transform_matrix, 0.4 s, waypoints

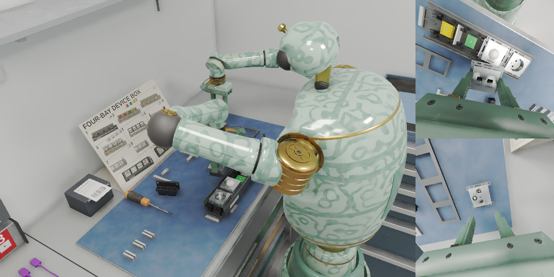R 600 -315 117, 0 -1 -100, 100 -2 0, 44. L 401 56 128, 1 0 -100, -20 98 0, 54. Base. Camera -121 884 904, 46 -69 -56, -86 -51 -8
right matrix: 0.021 1.000 0.001 0.600 1.000 -0.021 -0.012 -0.315 -0.012 0.002 -1.000 0.117; gripper: 0.044
left matrix: -0.981 -0.196 0.006 0.401 -0.196 0.981 0.002 0.056 -0.006 0.001 -1.000 0.128; gripper: 0.054
base: 0.000 0.000 0.000

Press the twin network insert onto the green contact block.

right matrix: 0.020 1.000 0.002 0.600 1.000 -0.020 -0.012 -0.315 -0.012 0.002 -1.000 0.117
left matrix: -1.000 0.001 0.002 0.350 0.001 1.000 -0.002 -0.010 -0.002 -0.002 -1.000 0.116; gripper: 0.044
